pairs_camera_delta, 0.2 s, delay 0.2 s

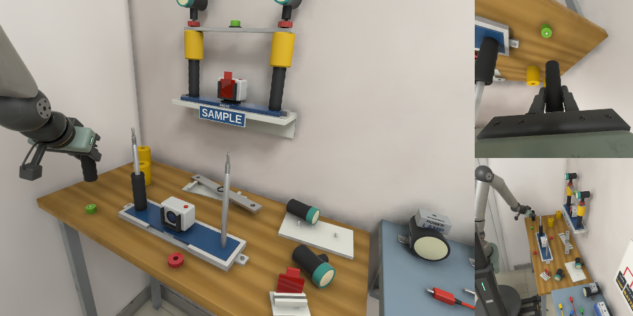R -367 -6 594, -10 34 94, -99 -11 -6, 31. Base. Camera 394, 7 -92 -38

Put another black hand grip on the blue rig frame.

position x=+75 y=-22 z=-58 rotation rx=+4.5 ry=-2.6 rz=+2.0 grip=-10 | base forward=+0 left=+0 turn_left=+0.0
